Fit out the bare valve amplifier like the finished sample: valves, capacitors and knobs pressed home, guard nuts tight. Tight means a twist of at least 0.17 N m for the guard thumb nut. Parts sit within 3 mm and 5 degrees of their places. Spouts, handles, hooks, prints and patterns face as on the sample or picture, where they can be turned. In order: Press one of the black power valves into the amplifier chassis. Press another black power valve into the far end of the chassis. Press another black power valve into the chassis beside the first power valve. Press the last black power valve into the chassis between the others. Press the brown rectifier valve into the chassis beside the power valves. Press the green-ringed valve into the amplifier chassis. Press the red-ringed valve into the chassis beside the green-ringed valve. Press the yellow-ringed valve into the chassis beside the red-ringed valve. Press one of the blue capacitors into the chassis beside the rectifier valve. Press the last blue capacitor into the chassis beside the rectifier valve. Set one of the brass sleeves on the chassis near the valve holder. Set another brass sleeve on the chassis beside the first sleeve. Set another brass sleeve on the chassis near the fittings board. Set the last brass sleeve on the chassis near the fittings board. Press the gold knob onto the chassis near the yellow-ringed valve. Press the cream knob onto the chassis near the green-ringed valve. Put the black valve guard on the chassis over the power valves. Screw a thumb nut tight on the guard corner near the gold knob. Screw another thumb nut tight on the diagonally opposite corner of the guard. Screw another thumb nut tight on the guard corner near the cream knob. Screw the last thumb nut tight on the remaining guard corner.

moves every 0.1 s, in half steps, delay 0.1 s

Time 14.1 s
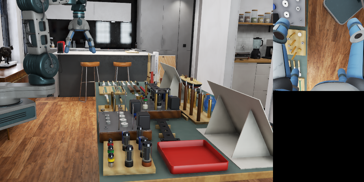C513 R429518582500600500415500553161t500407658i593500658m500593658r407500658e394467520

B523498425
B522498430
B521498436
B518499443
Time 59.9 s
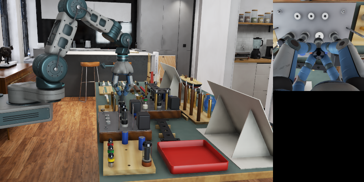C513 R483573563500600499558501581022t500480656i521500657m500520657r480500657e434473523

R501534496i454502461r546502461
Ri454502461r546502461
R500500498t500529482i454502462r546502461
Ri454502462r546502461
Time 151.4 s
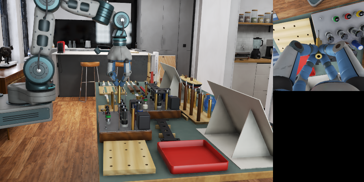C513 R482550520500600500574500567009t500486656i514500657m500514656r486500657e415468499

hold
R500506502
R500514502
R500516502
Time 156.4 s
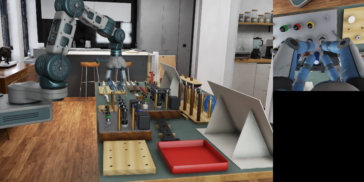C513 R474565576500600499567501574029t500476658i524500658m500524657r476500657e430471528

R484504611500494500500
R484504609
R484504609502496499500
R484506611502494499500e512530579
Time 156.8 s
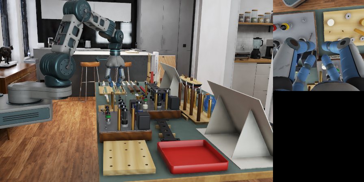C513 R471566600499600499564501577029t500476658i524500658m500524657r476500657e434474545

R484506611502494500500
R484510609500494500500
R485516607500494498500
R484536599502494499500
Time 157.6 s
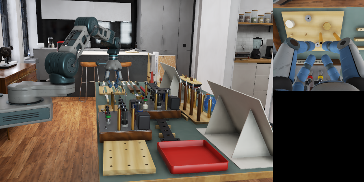C513 R465577641499600499559501581029t500476657i524500658m500524657r476500657e437490579

R502512500
hold
hold
R500524498500498498500
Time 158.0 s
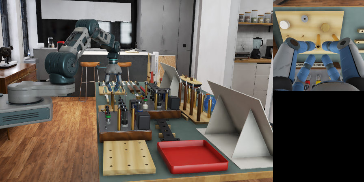C513 R465582643500600500559501581029t500476657i524500658m500524657r476500657e437492581

R499546498
R499554498
R500542500
R500524500
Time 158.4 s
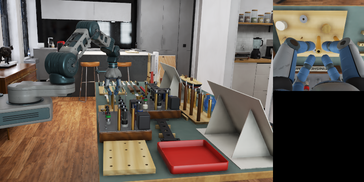C513 R465589642500600500558500582029t500476657i524500658m500524657r476500657e438494582

R500508500
hold
hold
Rt500505500i495500500m500495500r505500500
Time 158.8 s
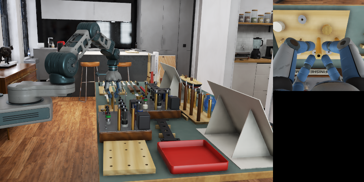C513 R465592642500600500558500582029t500476657i524500658m500524657r476500657e438495583

hold
Rt500505500i495500500m500495500r505500500
Rt500505500i495500500m500495500r505500500
Rt500505500i495500500m500495500r505500500
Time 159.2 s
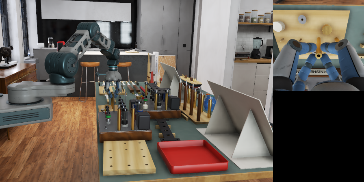C513 R465592642500600500558500582019t500481658i519500658m500519657r481500657e438495583

Rt500505500i495500500m500495500r505500500
Rt500505500i495500500m500495500r505500500
Rt500502499i498500499m500498499r502500499
Rt500508495i488500493m500488493r511500493
Rt500514491i478500486m500478486r521500487
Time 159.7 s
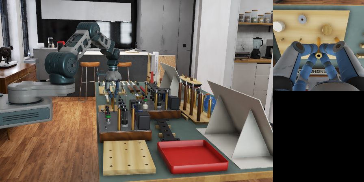C513 R465592642500600500558500582012t500485658i516500658m500516658r485500658e438495583

Rt500518489i473500482m500473482r526500483
Rt500517490i474500483r525500484
Ri475500484
Rt500516491
hold
R500496500
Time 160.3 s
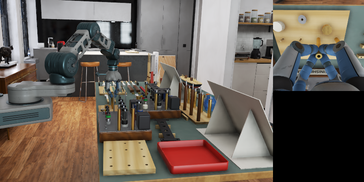C513 R465592642500600500558500582009t500487657i514500657m500514657r486500657e438495583

R500480500e498496491
R500460498e497490485
R504438491500502500500
R509424480500504500500
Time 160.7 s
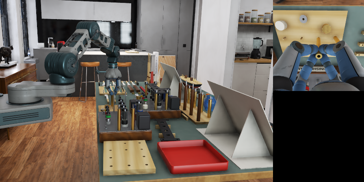C513 R465587642500600500558500582009t500487657i514500657m500514657r486500657e438494581

R518420459500506500500
R527424439500506500500
R535432424500508500500
R536440418498510501500
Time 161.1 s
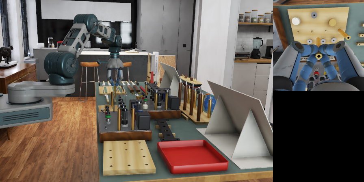C513 R469570632501600501561499579009t500487657i514500657m500514657r486500657e437486572

R537446414498510501500
R537450412500510500500
R537450412500510500500
R539450413498510500500
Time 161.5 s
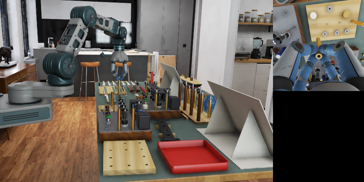C513 R477559614501600501567499574009t500487657i514500657m500514657r486500657e438479557

R539454415498510501500
R537460416500510502500
R530474433500508500500
R522490452498506500500e503502470
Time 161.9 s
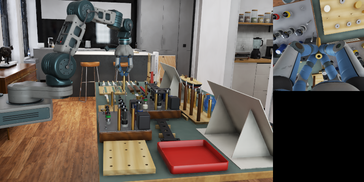C513 R485550596500600501572499569009t500487657i514500657m500514657r486500657e437474544

R509500478e503504486
hold
R500500500
hold
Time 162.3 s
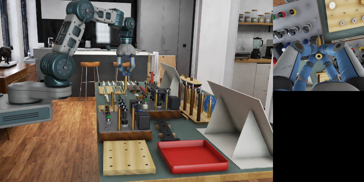C513 R487549591500600500573500568009t500487657i514500657m500514657r486500657e437474540

R500502500500502500500
R500508502
R501514502
R501514502
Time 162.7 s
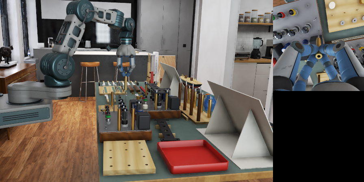C513 R487551592500600500574500567009t500487657i514500657m500514657r486500657e437474540

R500512500
R498510500
R500508500
hold
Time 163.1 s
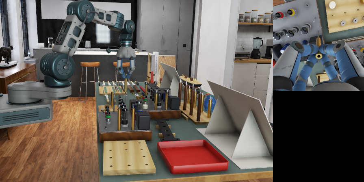C513 R487553592500600500574500567009t500487657i514500657m500514657r486500657e438475540

Ri475501484m500473483r524501485
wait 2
R499528498i475501484r524501485
R499558498i475501484r524501485
R500578500i475501484r524501485
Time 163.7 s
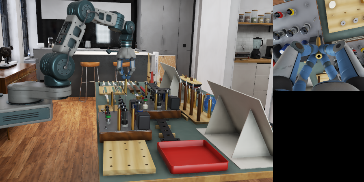C513 R487555592500600500574500567009t500487657i514500657m500514657r486500657e438475540

R500584500i475501484r524501485
R498584500i475501484r524501485
R499578498t500515491i475501484m500473482r524501485
R500560498i475501484r524501485
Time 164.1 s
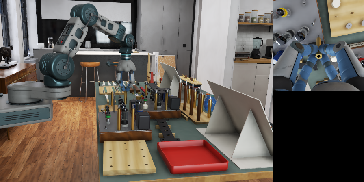C513 R487573591500600499574500567009t500487657i514500657m500514657r486500657e442478544

R500538500i475501484r524501485
R500518500502500500500i475501484r524501485
Ri475501484r524501485
Ri475501484r524501485
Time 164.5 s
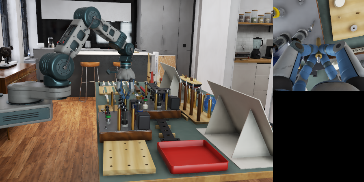C513 R487582591500600500574500568009t500487656i514500657m500514657r486500657e444481546

Rt500515492i475501484r524501485
Rt500512494i480501488m500479487r519501489
Rt500504498i493500497m500493496r507500497
Rt500499500i501500500m500501500r499500500
Rt500497500i503500500m500503500r497500500
Rt500495500i505500500m500505500r495500500
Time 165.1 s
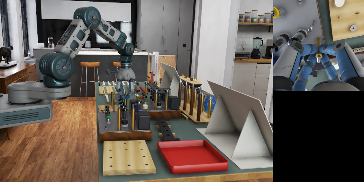C513 R487582591500600500574500568012t500485657i516500657m500516657r485500657e444481545

Rt500494500i505500500m500505500r494500500
hold
hold
hold
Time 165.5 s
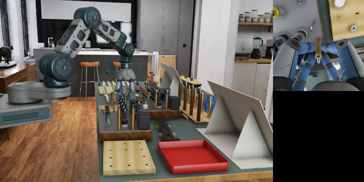C513 R487582591500600500574500568024t500479657i521500657m500521657r479500657e444481546

hold
R500468500t500497500i503500500m500503500r497500500
R499440504
R491428520500498500500m500502500
R483438543498496500500
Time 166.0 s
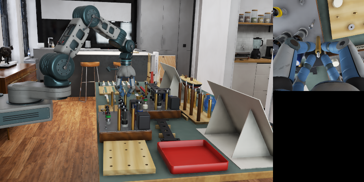C513 R487576592500600500574500567028t500477657i523500657m500523657r477500657e442479544

R474462576498492500500
R465490596500492502500e499518557
R461512604500492502500e501528566
R461524602500490500500
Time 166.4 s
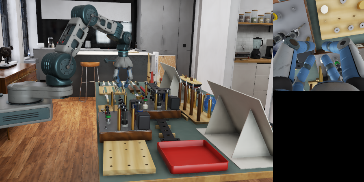C513 R482567606500600500571500571029t500476657i524500657m500524657r476500657e440479551

R461528604500490498500
R461530604500492498500
R461530604502492500500
R463528602502490500500
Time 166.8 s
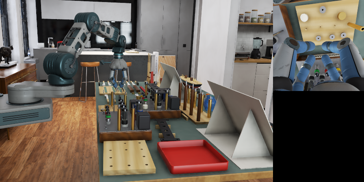C513 R473573628500600499566500575029t500476657i524500657m500524657r476500657e440485568

R463528602500490500500
R462528600500492500500
R467526585502494499500
R477518562502494499500
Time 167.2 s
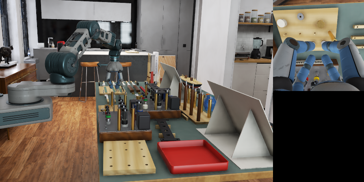C513 R465579650499600499561501579029t500476657i524500657m500524657r476500657e437494587

R488508532
R497502512
R502500500
hold
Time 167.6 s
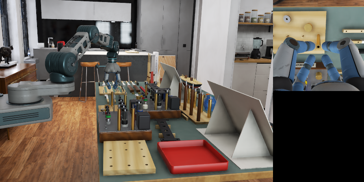C513 R462582658500600500559500581029t500476657i524500657m500524657r476500657e436499594

R500504500
R500524500
R500546498
R500554498e507528504
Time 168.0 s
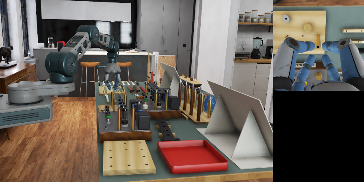C513 R462583658500600500559500581029t500476657i524500657m500524657r476500657e436499594

R500544498e507524506
R500524500
R500508500
hold
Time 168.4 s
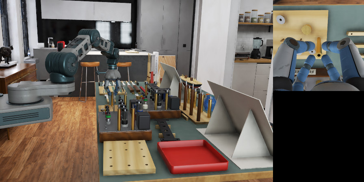C513 R462593658500600500559500581029t500476657i524500657m500524657r476500657e437503595

hold
hold
hold
Rt500504500i495500500m500495500r504500500
hold
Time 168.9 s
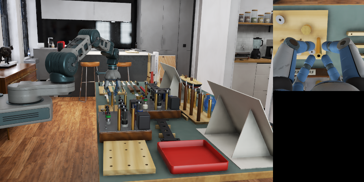C513 R462593658500600500559500581029t500476657i524500657m500524657r476500657e437503595

Ri495500500m500495500r504500500
Rt500504500i495500500m500495500r504500500
Ri495500500m500495500r504500500
Rt500504500i495500500m500495500r504500500
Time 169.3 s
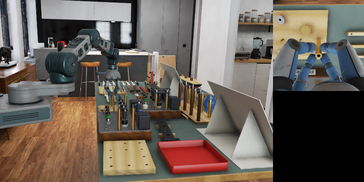C513 R462593658500600500559500581019t500480657i518500658m500518657r480500657e437503595

Rt500504500i495500500m500495500r504500500
Rt500504500i495500500m500497500r504500500
Rt500502499i494500497m500494497r505500498
Rt500509495i484500491m500484491r515500492
Rt500515491i476500484m500475484r524500485
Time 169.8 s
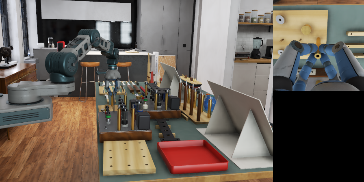C513 R462592658500600500559500581012t500484658i514500659m500515658r484500658e437503595

Rt500516490i474500483m500474483r525500483
Ri475500484m500475484r525500484
Ri476500484m500476484
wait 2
R500480500
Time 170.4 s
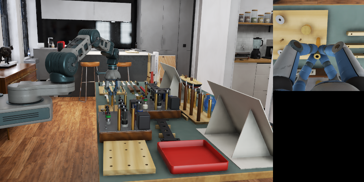C513 R462593658500600500559500581009t500485656i512500657m500512657r485500657e437503595

R500460498
R501440486500498500500
R503432470500496500500
R507432444500496500500
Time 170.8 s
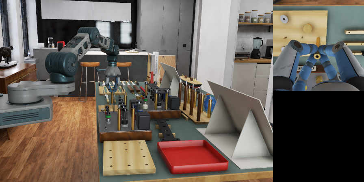C513 R462585657500600500558500581009t500485656i512500657m500512656r485500657e436500593

R510436422500494500500
R512442408500492500500i477499485m499477485r525499484
R513448404498490501500
R513452404498490501500
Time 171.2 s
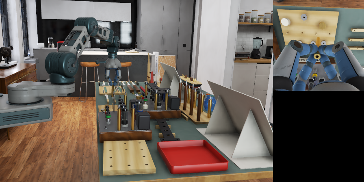C513 R464572642501600501555499584009t500485656i512500657m500512656r485500657e436488578

R513454404498492501500
R513454402500492502500
R513454402500492500500
R513454402498492500500i477499485m499477485r526499483
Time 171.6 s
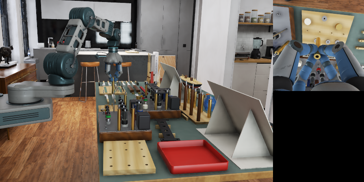C513 R467562622500600501549499587009t500485656i512500657m500512657r485500657e435478559

R511456402498492501500e487478417
R513458402498492501500i477499485m499477485r526499483e487482419
R514464407498492501500i477499485m499477485r526499483
R509478426500492500500i477499485m499477485r526499483
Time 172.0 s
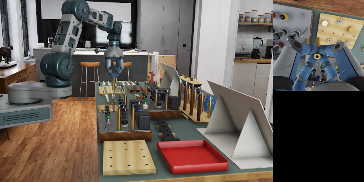C513 R470552601500600501544499590009t500485656i512500657m500512657r485500657e431473541

R506494448i477499485m499477485r526499483
R505500472498498501500i477499485m498477485r526499483
Ri477498485m498477485r526499483
Ri477498485m498477485r526498483
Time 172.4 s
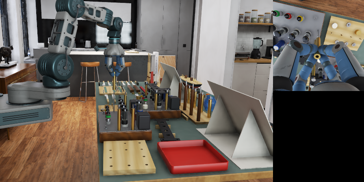C513 R471550589500600501540499591009t500485656i512500657m500512657r485500657e429470532

Ri477498485m498477485r526498483
R500502500i477498485m498477485r526498483
R500508500i477498485m498477485r526498483
R500514500i477498485m498477486r526498483
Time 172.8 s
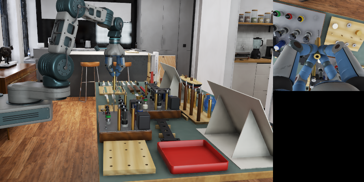C513 R471550589500600500540500591009t500485656i512500657m500512657r485500657e429471532

R500512500i477498485m498477486r526498483
R500510500i477498485m498477486r526498483
R498510500i477498485m498477485r526498483
R498508500i477498485m498477485r526498483
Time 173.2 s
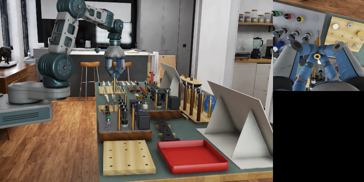C513 R471552589500600500540500591009t500485656i512500657m500512657r485500657e429471533

R500504500i477498485m498477485r526498483
Ri477498485m498477486r526498483
Ri477498485m498477485r526498482
Ri477498485m498477485r526498482
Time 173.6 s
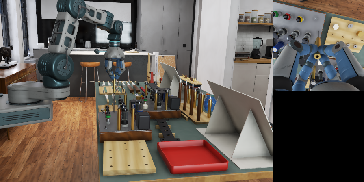C513 R471554589500600500540500591009t500485656i512500657m500512657r485500657e429471533

R500504500i477498486m498477486r526498483
R500528500i477498485m498478485r526498483
R498556501i477498485m497478485r526498483
R498576501i477497485m497478485r526498483
